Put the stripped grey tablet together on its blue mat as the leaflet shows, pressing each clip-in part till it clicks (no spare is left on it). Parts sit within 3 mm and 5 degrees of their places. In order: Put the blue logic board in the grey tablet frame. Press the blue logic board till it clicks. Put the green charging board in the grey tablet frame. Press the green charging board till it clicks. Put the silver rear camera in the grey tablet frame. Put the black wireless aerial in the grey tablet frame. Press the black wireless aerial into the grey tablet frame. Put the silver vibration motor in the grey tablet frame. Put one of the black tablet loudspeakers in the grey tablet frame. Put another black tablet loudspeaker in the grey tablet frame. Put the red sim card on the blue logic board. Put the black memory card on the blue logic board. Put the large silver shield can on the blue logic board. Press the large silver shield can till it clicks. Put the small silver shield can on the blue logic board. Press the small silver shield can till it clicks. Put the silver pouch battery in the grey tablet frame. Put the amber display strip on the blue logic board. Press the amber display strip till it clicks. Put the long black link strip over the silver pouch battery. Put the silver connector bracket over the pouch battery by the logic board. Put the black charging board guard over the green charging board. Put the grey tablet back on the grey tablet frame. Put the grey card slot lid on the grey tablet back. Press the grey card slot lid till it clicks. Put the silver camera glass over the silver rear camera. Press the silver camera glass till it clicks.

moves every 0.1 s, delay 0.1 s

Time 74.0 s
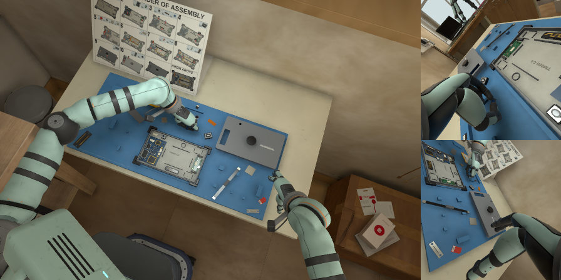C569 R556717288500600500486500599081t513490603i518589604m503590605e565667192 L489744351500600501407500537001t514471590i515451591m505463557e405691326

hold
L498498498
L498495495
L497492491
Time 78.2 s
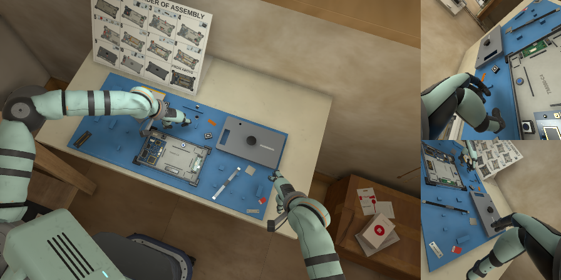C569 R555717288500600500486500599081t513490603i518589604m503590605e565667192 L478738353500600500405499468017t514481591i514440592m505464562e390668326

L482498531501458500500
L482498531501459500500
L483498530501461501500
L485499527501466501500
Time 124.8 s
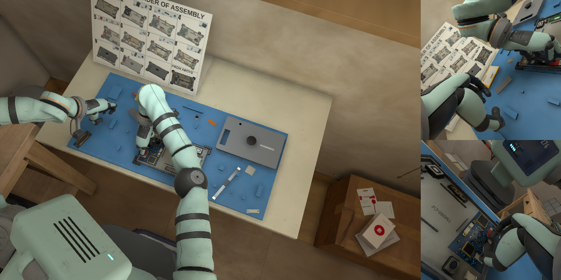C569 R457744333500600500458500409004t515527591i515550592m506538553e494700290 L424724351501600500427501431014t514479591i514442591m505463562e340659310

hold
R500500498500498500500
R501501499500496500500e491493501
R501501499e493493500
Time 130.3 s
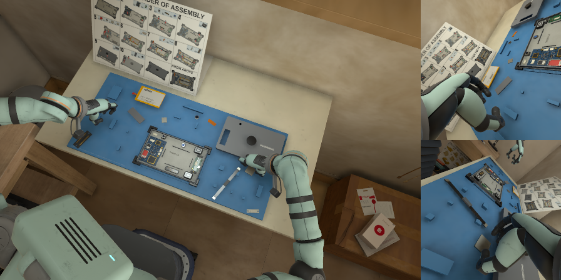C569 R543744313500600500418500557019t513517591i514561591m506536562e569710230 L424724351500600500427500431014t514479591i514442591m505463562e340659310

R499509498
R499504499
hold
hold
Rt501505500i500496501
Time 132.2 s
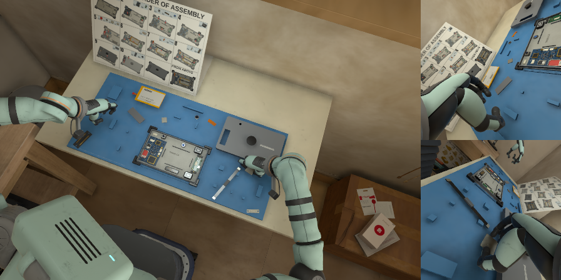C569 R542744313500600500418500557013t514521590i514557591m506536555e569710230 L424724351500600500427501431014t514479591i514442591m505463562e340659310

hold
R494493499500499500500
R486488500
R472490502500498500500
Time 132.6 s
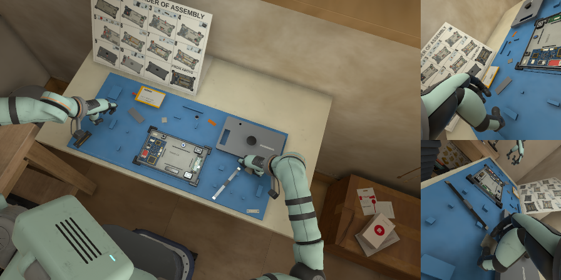C569 R541742313500600500418500557013t514521590i514557591m506536555e569709230 L425724351500600500427500431014t514479591i514442591m505463562e340659310

R458495503500496500500
R450498503500496500500
R447498503500496500500
R447498503500495500500
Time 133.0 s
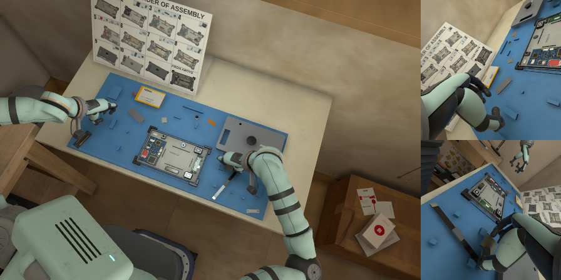C569 R522741315501600500415500552013t514521590i514557591m506536555e567710236 L424724351500600500427500431014t514479591i514442591m505463562e340659310

R448499503500495501500
R447499503500496501500
R447498503501496501500
R448498503501496501500
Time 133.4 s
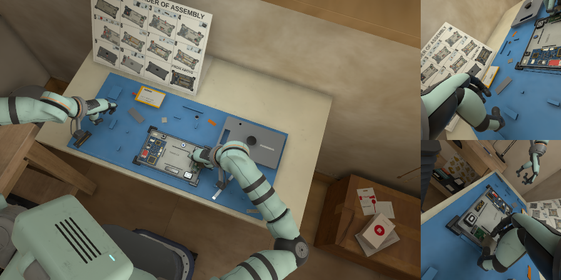C569 R496741317500600500411500546013t514521590i514556591m506536555e559713252 L424724351500600500427500431014t514479591i514442591m505463562e340659310

R448498503500496500500e474508531
R448498503500495500500
R449498503501496501500
R452499503501496501500
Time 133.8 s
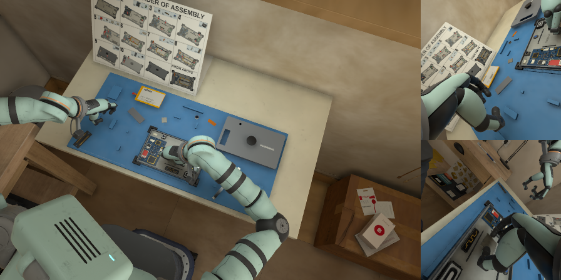C569 R476741319501600500408501540013t514521590i514556591m506536555e550715263 L424724351500600500427500431014t514479591i514442591m505463562e340659310

R458500502500496500500
R472503501
R486506500501499501500
R496504499
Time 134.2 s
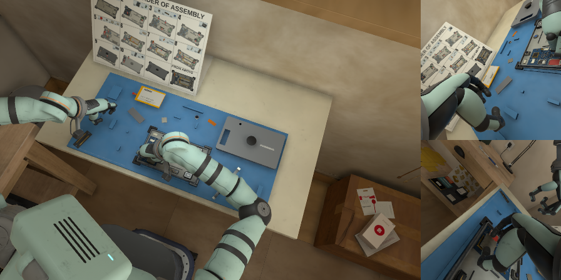C569 R460742321501600499407501536013t514521590i514556591m506536555e539715272 L424724351501600500427501431014t514479591i514442591m505463562e340659310

hold
R501499498
hold
hold
hold
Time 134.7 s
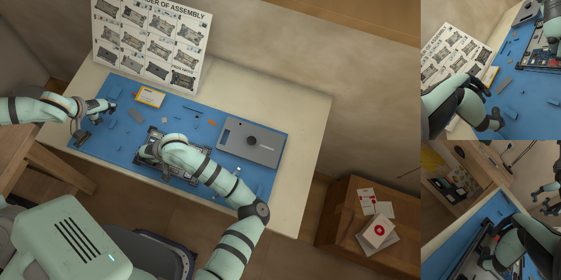C569 R460743321500600500407500536013t514521590i514556591m506536555e538716272 L424724351501600500427501431014t514479591i514442591m505463562e340659310

hold
R502499499
hold
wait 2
R501500499500502500500
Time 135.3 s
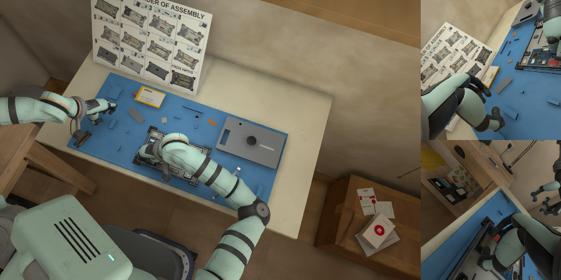C569 R460744321500600500407500536013t514521590i514556591m506536555e539717272 L424724351501600500427501431014t514479591i514442591m505463562e340659310

R502501499500503500500
R502502499
R501502499
hold
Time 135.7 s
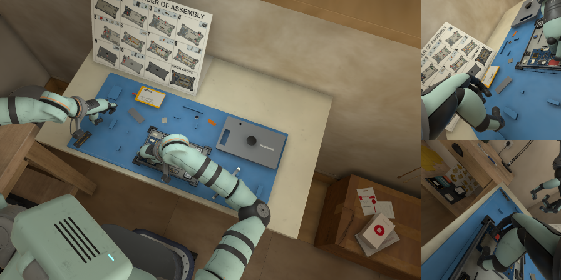C569 R460745321500600500408500538012t514522590i514557591m506536555e539717272 L424724351501600500427501431014t514479591i514442591m505463562e340659310

Rm500501500
Rt500501500i500499500
Rt500499500i500501500m500499500
Rt500498500m500499500
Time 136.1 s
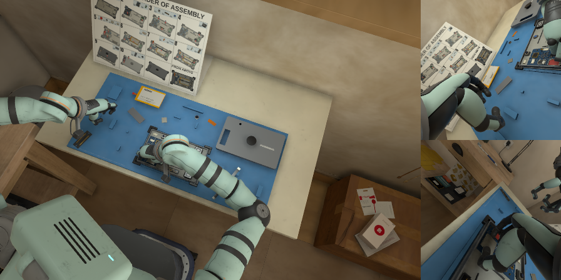C569 R460745321500600500408500538013t514522590i514557591m506537555e539717272 L424724351501600500427501431014t514479591i514442591m505463562e340659310

Rt500497500i500502500
Rt500497500i500503500
R501499498t500497500
Rt499496501
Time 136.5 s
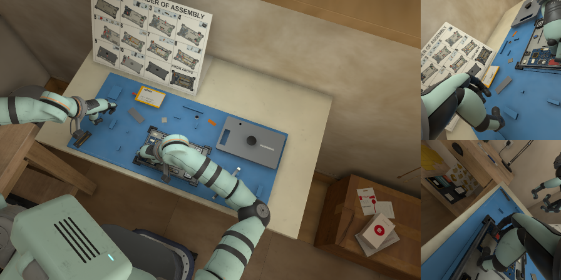C569 R460745321500600500408500538015t514521589i514560591m506536555e539717272 L424724351501600500427501431014t514479591i514442591m505463562e340659310

R501498498
R501495499t500495501
R501493499t500495501
hold
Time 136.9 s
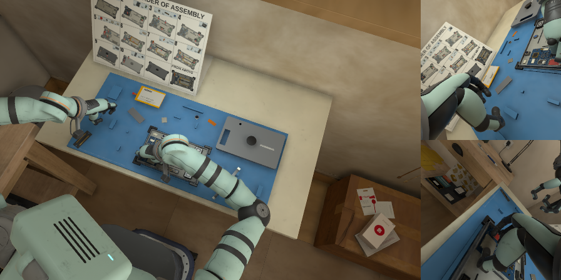C569 R460744321500600500408500538018t514517590i514560591m506536555e539717272 L424724351501600500427501431014t514479591i514442591m505463562e340659310

hold
hold
hold
R498499499t500501500
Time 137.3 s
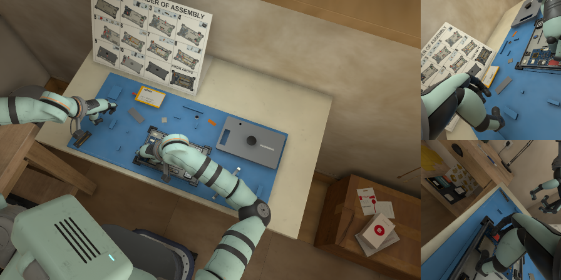C569 R460744321500600500408500538020t513516591i514560591m506536555e539716272 L424724351501600500427501431014t514479591i514442591m505463562e340659310

R497499499
R496499500
R496499500t500501500
R498501499
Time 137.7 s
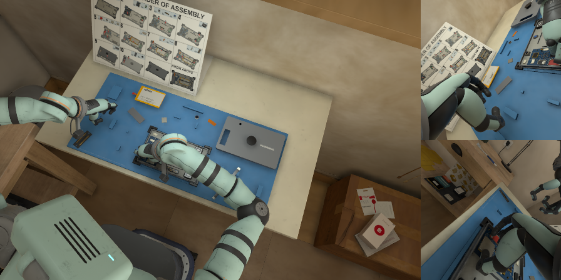C569 R458744322500600500408500538019t513517591i514560591m506536555e538717273 L424724351501600500427501431014t514479591i514442591m505463562e340659310

R500502498t501501500
hold
Rt500498500i499503500m500500501
R502500498t500496500i499504500m500500504
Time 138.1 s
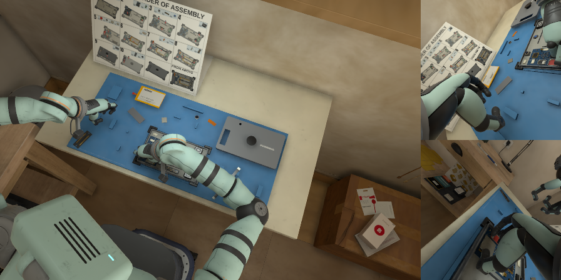C569 R458745322500600500408500538018t513518590i514560591m506536555e537717273 L424724351501600500427501431014t514479591i514442591m505463562e340659310

R504500498t500495500m500500505
R505499498t501495501m500500505
R505498498m500501504
R504498498t501498501i500501501
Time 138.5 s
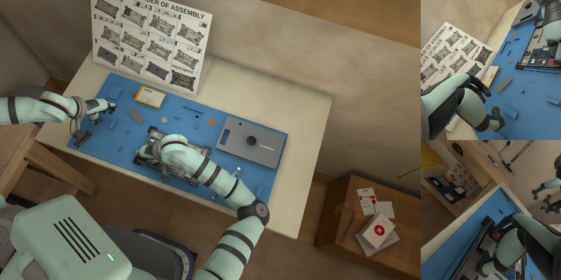C569 R460745321500600500408500538025t514513591i513564591m506536561e539717272 L424724351501600500427501431014t514479591i514442591m505463562e340659310

Rt500501500
R500495500
R498491501
R497489502
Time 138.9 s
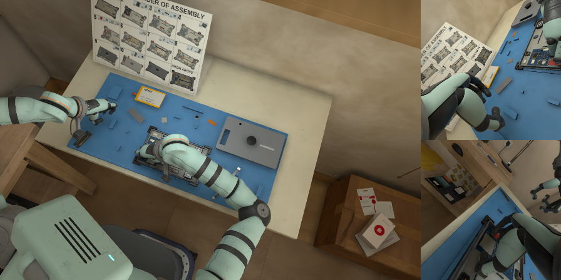C569 R460743322500600500408500538025t514514591i513565592m506537562e539716272 L424724351501600500427501431014t514479591i514442591m505463562e340659310

R497490503
R498493501
R499497499
hold
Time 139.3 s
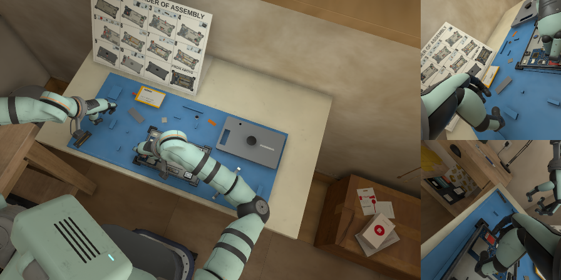C569 R459741323500600500408500538025t514514591i513565592m506537562e538714274 L424724351501600500427501431014t514479591i514442591m505463562e340659310

hold
R504498498t500502500i500497500e500504498
R507498497t501508500i501491500
R505499497t501511500i502488500
Rt501510500i501494500
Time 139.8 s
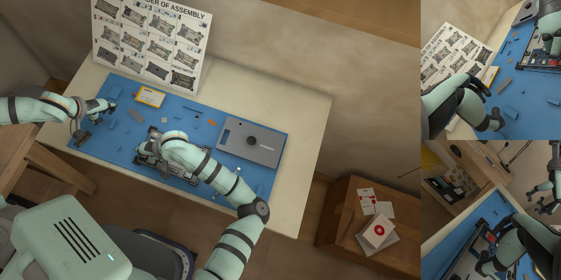C569 R460741322500600500408500538018t514518591i514559592m506537562e539715273 L424724351501600500427501431014t514479591i514442591m505463562e340659310

Ri500495500
Rt500501500i500499499
Rt499495499i501496498m500500499
Rt499496500i500498500m500500501
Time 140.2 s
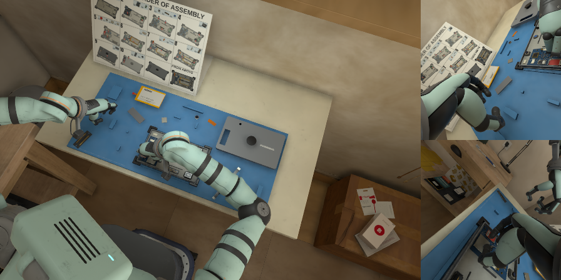C569 R461741322500600500408500538007t515525591i515553591m506537562e539715273 L424724351501600500427501431014t514479591i514442591m505463562e340659310

R500502498t500503500
R500507498t501504500
R501508499t500503500
R501507499t500501499i500498499m500500499
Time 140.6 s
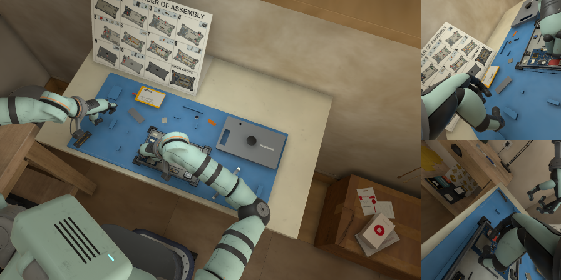C569 R461743322500600500408500538006t515526591i515552592m506537563e538717272 L424724351501600500427501431014t514479591i514442591m505463562e340659310

R500506499t500501500i500500499m499500500
R500506499t500500499i500499499
R501507498t500503499i500497499m500500498
R501509499m500500497
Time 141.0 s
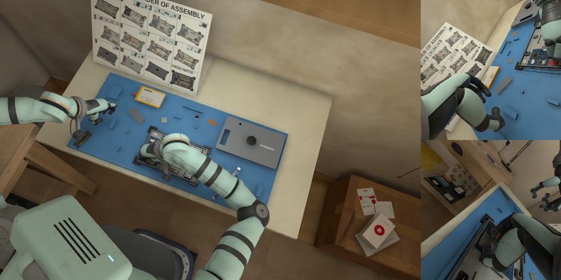C569 R460745322500600500408500538005t514526590i515551590m505537562e538718272 L424724351501600500427501431014t514479591i514442591m505463562e340659310

hold
Ri500498501m500500497
hold
R501506498
R501501498t501501501i500500501
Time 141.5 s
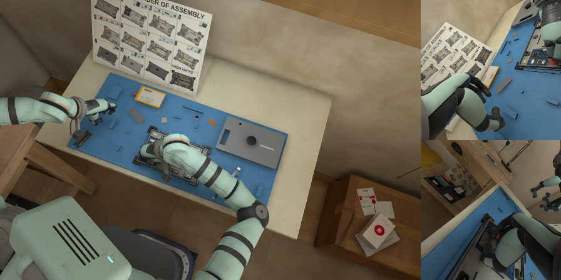C569 R460745322499600500408499538004t514527588i515550589m505537558e538718271 L424724351501600500427501431014t514479591i514442591m505463562e340659310

R501496498t501499502i500502502m500500502
R501491498t500498502i499504502m500501503
R501488498t500497501
R500491498m500500503
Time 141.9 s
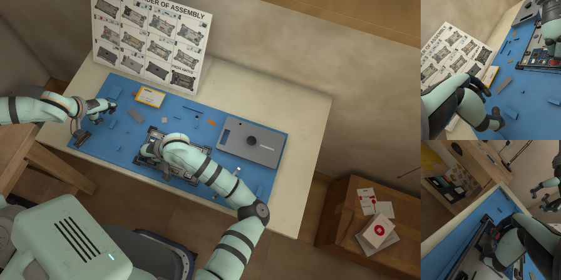C569 R461744322500600500408500538005t515527590i515552591m505537559e539717272 L424725351501600500427500431014t514479591i514442591m505463562e340659310

Rt500499500m500500501
Rm500499501
hold
R501497499t500497500i500503500 L502499499500499500500
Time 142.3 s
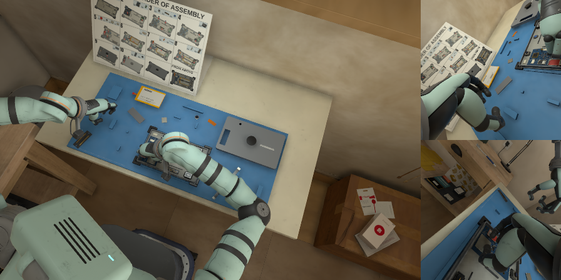C569 R460742322500600500408500538008t515525590i515554591m505537562e539716272 L424724351501600500427501431014t514479591i514442591m505463562e340659310

R503491498500499500500t499495500i499505500 L509499500500495500500t500498499i500502499
R508486496500496500500 L519500502500489500500t500499500i500501500
R522488493499488500500 L531502505500482500500t500498499i500502499
R535493489499480499500t500499500 L542504507500476501500t500500501i500500501
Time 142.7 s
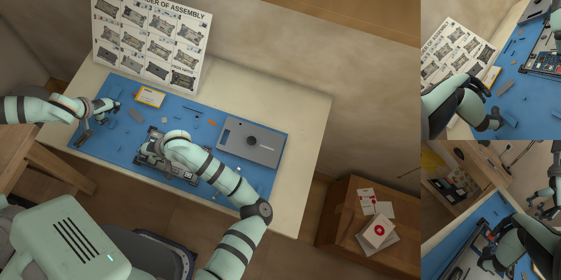C569 R463738321500600500406500533014t514521590i514558591m505536562e540714272 L430725352501600500436500423012t514478590i514443591m505463562e345658313

R543497486498476499500 L549504508501472501500
R547499485497473499500e516497487 L551504509501470500500
R547499485498472499500 L550504509501470500500t500501500
R546498485498472498500 L548505508501471500500
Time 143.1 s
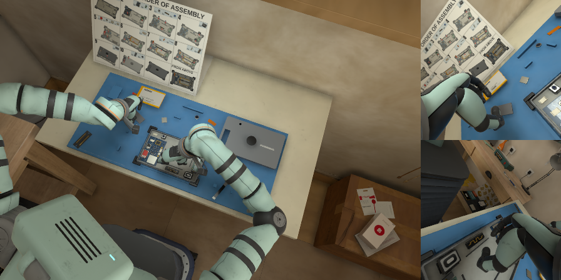C569 R484738314502600498400502492015t514520590i514559592m505536562e550711265 L454728357500600499479499402012t514478591i514443592m505463562e380654326

R546498485498472498500 L539509506501476500500
R546499485498472498500 L529514504501482500500
R545499485498473497500 L516519502501489500500e533512501
R543499486498474497500 L506521500e520513502
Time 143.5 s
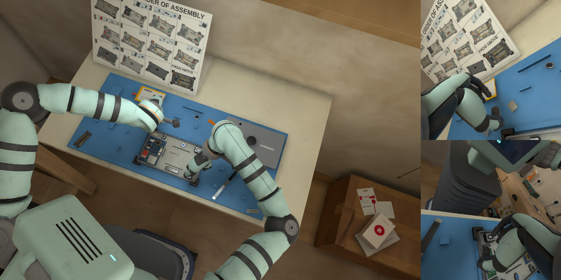C569 R505738308505600498412503452015t514520590i514559592m505536562e556705260 L467734359499600500508500400013t514479591i514443592m505463562e402656327

R534498488498477497500 L500517500
R525499490499482497500e508457499 L499512500500500499500
R517499494500490498500e507447499 L499509499
R510499497e502470500 L498506499
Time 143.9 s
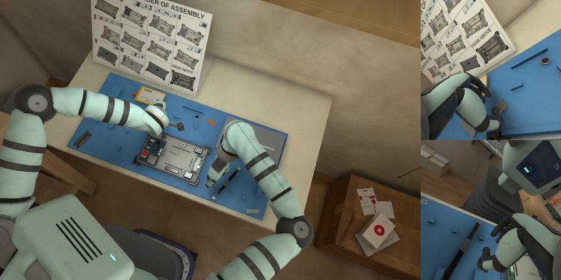C569 R517738303508600498428505431015t514520590i514559592m505536562e560689258 L468741359500600500508500400013t514479591i514443592m505463562e405660328

hold
L499499499
R499498500
hold
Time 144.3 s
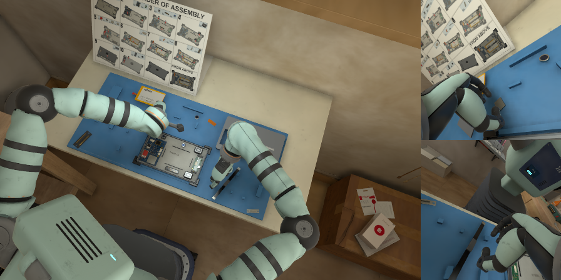C569 R518738303508600498428505431015t514520590i514559592m505536562e560687258 L468742359500600500508500400013t514479591i514443592m505463562e404661328

L500503500
L502509500500499500500
L502511500
L500509500
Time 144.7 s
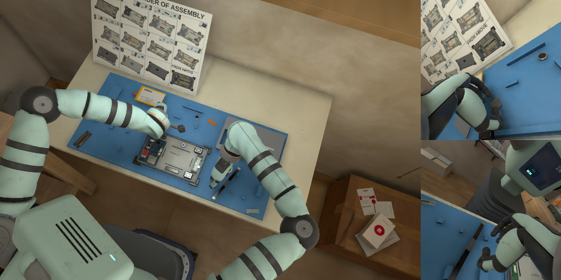C569 R518738303509600498428505431015t514520590i514559592m505536562e560687258 L469746359500600500509500400013t514479591i514443592m505463562e406663328

L499505499
hold
hold
Lt500496500i500503501
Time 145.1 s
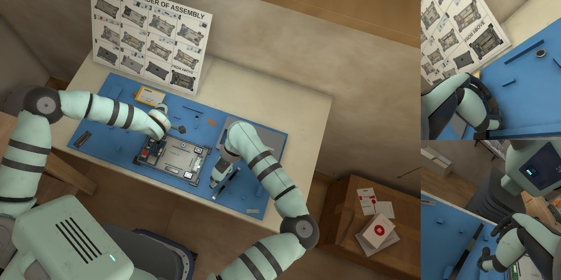C569 R518738303509600498428505431015t514520590i514559592m505536562e560687258 L469747359500600500509500400013t514479591i514443591m505463562e407664328

Lt500495500i500504501
Li500504501
Li500504501
Lt500501500i500501500
Lt500499499i500503499m500500498
L499500499t500498498m500500497
L499497499t501497499i501504499
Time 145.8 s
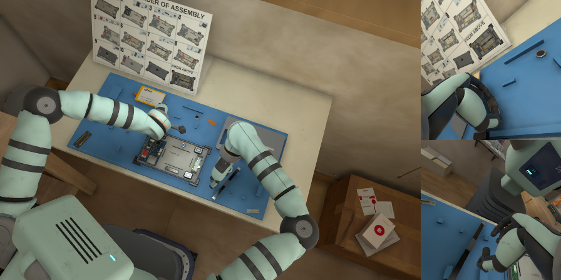C569 R518738303508600498428505431015t514520590i514559592m505536562e560687258 L469747359500600500509500400008t514476590i515447591m505463561e407664328

L499494498m500500497
L499491498
L498490499t500496499m500500497
hold
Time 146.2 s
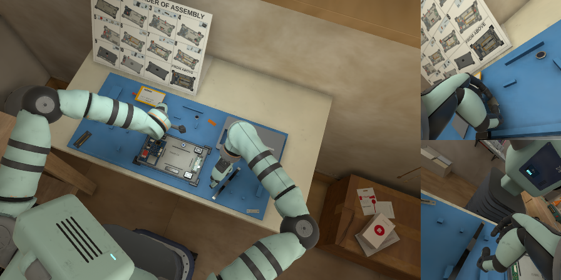C569 R518738303508600498428505431015t514520590i514559592m505536562e560687258 L469744359500600500509500400008t515476590i515448591m506463558e406662328

hold
Li500504499m500500498
hold
L500497499501501500500
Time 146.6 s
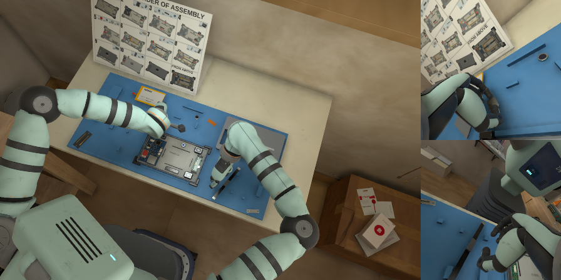C569 R518738303508600498428505431015t514520590i514559592m505536562e560687258 L468744359500600500509500400007t514476591i515448592m506463555e406662328

L499491498501503500500
L498488496500506500500
L498492494500511500500
L498497494500515500500
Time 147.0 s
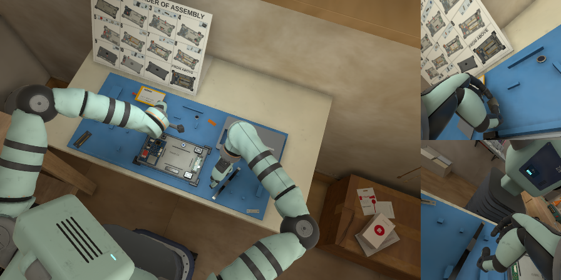C569 R518738303508600498428505431015t514520590i514559592m505536562e560687258 L468741359500600500504500400007t514476591i515448592m506463555e404660328

L498499493499517500500
L498499492500518500500
L498499492500519500500
L498499492500519500500
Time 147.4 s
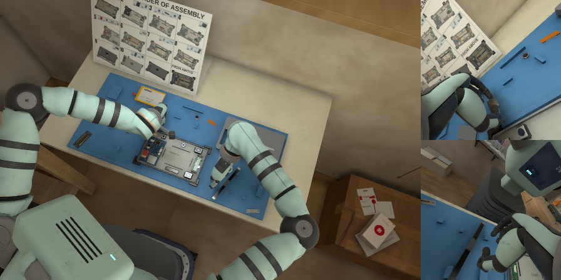C569 R518738304508600498428505431015t514520590i514559592m505536562e560687258 L468741355499600501475501403007t514476591i515448592m506463555e395662330

L498498492500518499500e483504502
L498498492499518499500e485502501
L498499492499518500500
L498499492500518500500
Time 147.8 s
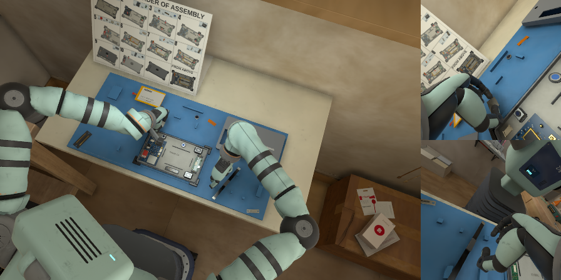C569 R518738303508600498428505431015t514520590i514559592m505536562e560687258 L467741352500600500449500414007t514476591i515448592m506463555e388662330

L498499492500519500500
L497499492500518500500
L498498492500518500500
L498498492499518500500
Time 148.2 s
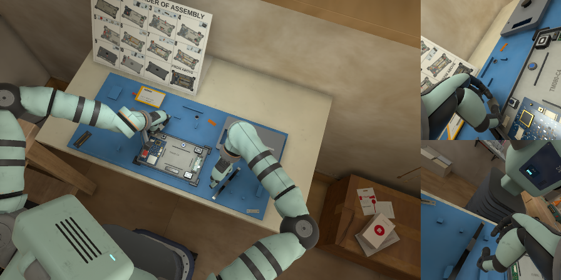C569 R518738304508600498428505431015t514520590i514559592m505536562e560687258 L466741349499600501427500431007t514476591i515448592m506463555e382664330

L498499492499518499500
L498499492500518499500
L498499492500518500500
L499499492500519500500
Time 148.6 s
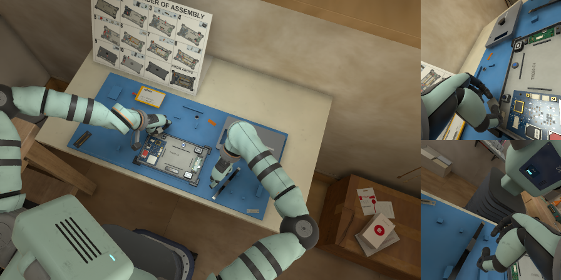C569 R518738303509600498428505431015t514520590i514559592m505536562e560687258 L466741346500600501411500454007t514476591i515448592m506463555e378664330

L499498492500519500500
L498498491500518500500
L498499491500518500500
L498499492500519500500
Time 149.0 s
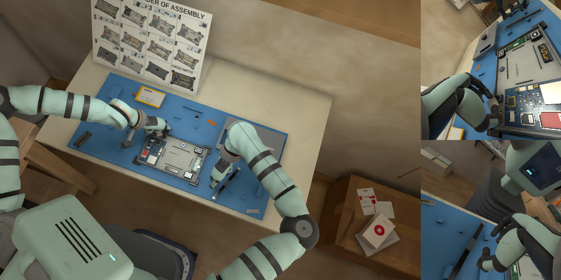C569 R518738303509600498428505431015t514520590i514559592m505536562e560687258 L465741343500600501402500481007t514476591i515448592m506463555e376666330

L498499492499519500500
L498499492500519500500
L498499491500519500500
L498499492500518500500
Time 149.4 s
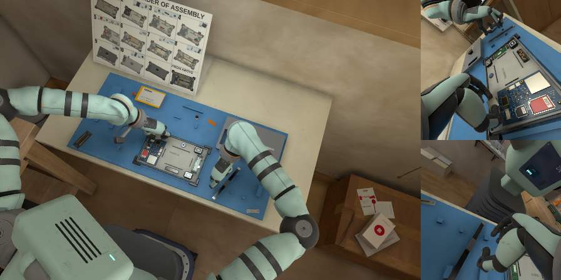C569 R518738304509600498428505431015t514520590i514559592m505536562e560687258 L465741340500600501400500509007t514476591i515448592m506463555e374673331

L499499492500517500500
L499500493500514500500
L499505495500509500500
L499507497500505500500
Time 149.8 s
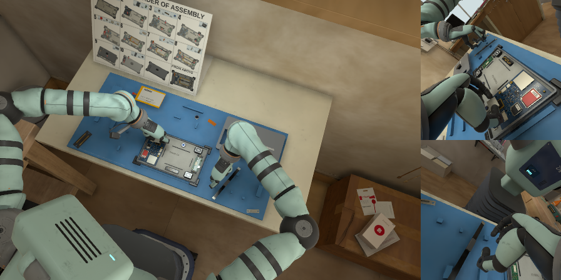C569 R518738303509600498428505431015t514520590i514559592m505536562e560687258 L465741337500600501405500532007t514476591i515448592m506463555e374678332

L499504498
hold
hold
hold
hold
